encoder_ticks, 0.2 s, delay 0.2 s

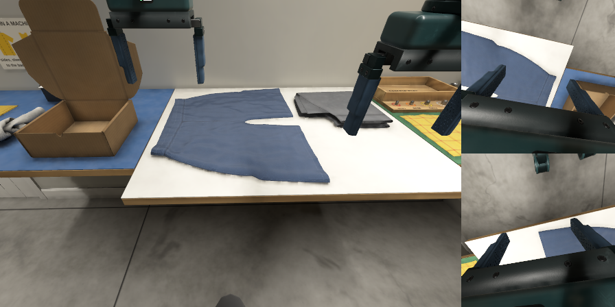R joints 149 49 -117 109 -49 98 -126, 355 -220 1049, 0 0 -100, 0 100 0, 110. L joints 135 19 -114 71 -49 98 -134, 486 112 1071, 0 0 -100, 0 100 0, 110. Torso joints 246. Base. Head 0 38. Camera 116 -1 1186, 79 0 -61, 0 -100 0
3745,2602,719,3292,1489,3162,618,110,3580,2266,748,2858,1494,3161,521,110,246,0,0,2048,2048,2479

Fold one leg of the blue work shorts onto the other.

3745,2600,719,3292,1490,3162,619,110,3580,2268,748,2859,1494,3161,520,110,246,18,-26,2060,2048,2481
